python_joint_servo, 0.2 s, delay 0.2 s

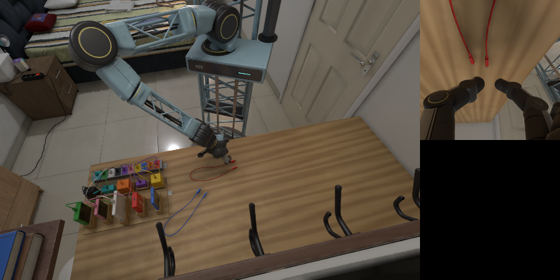R joints 33 76 36 132 98 -21 37, 357 131 110, -32 34 -89, -81 -58 8, 17, tips 0 -22 176, 30 125 157, 0 18 178, -30 123 158. Torso joints 728. Camera 904 253 1016, -54 -21 -81, -31 95 -4
arm.servo_j([0.583, 1.325, 0.625, 2.296, 1.707, -0.366, 0.642])
arm.gripper.move(0.017)
arm.move_thumb(0.000, -0.022, 0.176)
arm.move_index(0.030, 0.125, 0.157)
arm.move_middle(0.000, 0.018, 0.178)
arm.move_ring(-0.030, 0.123, 0.158)
torso.move(0.728)

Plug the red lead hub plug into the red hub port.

arm.servo_j([0.698, 1.546, 0.634, 2.147, 1.965, -0.422, 0.195])
arm.move_middle(0.000, 0.019, 0.178)
arm.move_ring(-0.030, 0.125, 0.157)
torso.move(0.727)
